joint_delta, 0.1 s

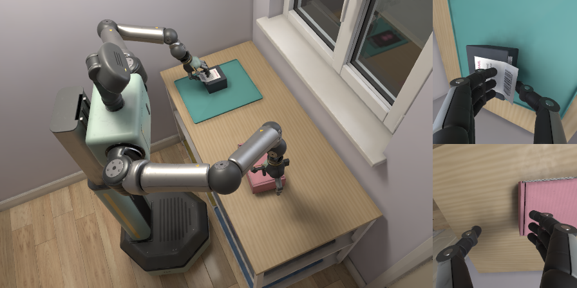R joints 107 20 -119 83 -73 15 52, 600 -161 909, 2 -8 -100, -16 98 -8, 85, tips 0 -52 145, 23 50 147, 0 50 146, -23 50 147. L joints 97 117 -109 129 -58 -22 113, 344 538 865, 41 13 -91, -86 -28 -42, 30, tips 0 25 145, 23 -22 147, 0 -23 147, -23 -23 147. Torso joints 705. Base. Camera 397 -811 2202, -1 56 -83, 99 -9 -7

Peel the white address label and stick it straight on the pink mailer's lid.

R500500500500500500500501t500500500i500500500m500500500r500500500 L500498507499494504503491t500495500i500505500m500505500r500505500 B500500500
